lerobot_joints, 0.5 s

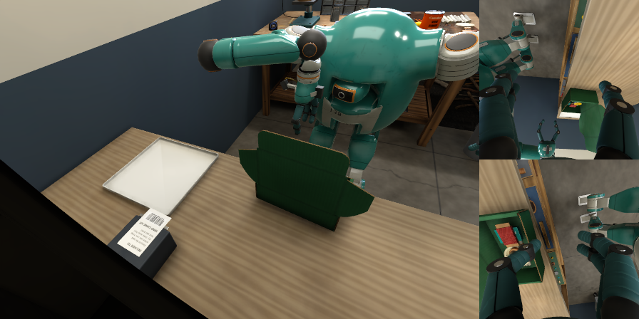R joints 111 65 -58 135 -75 97 107, 346 -117 151, -2 1 -100, -99 16 2, 56, tips 0 -37 146, 12 36 147, -12 36 147. L joints 94 120 -70 122 -45 67 19, 374 327 150, 0 -48 -88, 100 3 -2, 126, tips 0 73 146, 12 -72 147, -12 -72 147. Torso joints 356. Base. Camera 968 17 576, -63 -39 -67, -46 88 -8
{"right_j1.pos": 110.8, "right_j2.pos": 64.5, "right_j3.pos": -57.6, "right_j4.pos": 135.0, "right_j5.pos": -74.7, "right_j6.pos": 96.6, "right_j7.pos": 106.6, "right_grip.pos": 45, "right_thumb_x.pos": 0.0, "right_thumb_y.pos": -37.2, "right_thumb_z.pos": 145.5, "right_index_x.pos": 11.5, "right_index_y.pos": 36.5, "right_index_z.pos": 146.7, "right_middle_x.pos": -11.5, "right_middle_y.pos": 36.1, "right_middle_z.pos": 146.6, "left_j1.pos": 94.4, "left_j2.pos": 120.3, "left_j3.pos": -70.2, "left_j4.pos": 122.0, "left_j5.pos": -45.3, "left_j6.pos": 67.2, "left_j7.pos": 19.0, "left_grip.pos": 100, "left_thumb_x.pos": 0.0, "left_thumb_y.pos": 73.0, "left_thumb_z.pos": 145.7, "left_index_x.pos": 11.5, "left_index_y.pos": -71.7, "left_index_z.pos": 147.2, "left_middle_x.pos": -11.5, "left_middle_y.pos": -71.7, "left_middle_z.pos": 147.2, "t1.pos": 356.3, "forward.pos": 0.0, "left.pos": 0.0, "turn_left.pos": 0.0}

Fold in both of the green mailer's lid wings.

{"right_j1.pos": 109.9, "right_j2.pos": 72.4, "right_j3.pos": -54.2, "right_j4.pos": 115.9, "right_j5.pos": -71.6, "right_j6.pos": 97.9, "right_j7.pos": 103.7, "right_grip.pos": 43, "right_thumb_x.pos": 0.0, "right_thumb_y.pos": -35.7, "right_thumb_z.pos": 145.5, "right_index_x.pos": 11.5, "right_index_y.pos": 34.9, "right_index_z.pos": 146.7, "right_middle_x.pos": -11.5, "right_middle_y.pos": 35.5, "right_middle_z.pos": 146.6, "left_j1.pos": 101.1, "left_j2.pos": 98.6, "left_j3.pos": -58.8, "left_j4.pos": 121.1, "left_j5.pos": -59.9, "left_j6.pos": 75.5, "left_j7.pos": 62.3, "left_grip.pos": 72, "left_thumb_x.pos": 0.0, "left_thumb_y.pos": 55.8, "left_thumb_z.pos": 145.4, "left_index_x.pos": 11.5, "left_index_y.pos": -48.9, "left_index_z.pos": 146.9, "left_middle_x.pos": -11.5, "left_middle_y.pos": -49.7, "left_middle_z.pos": 147.0, "t1.pos": 356.7, "forward.pos": 0.2, "left.pos": -0.2, "turn_left.pos": 0.0}
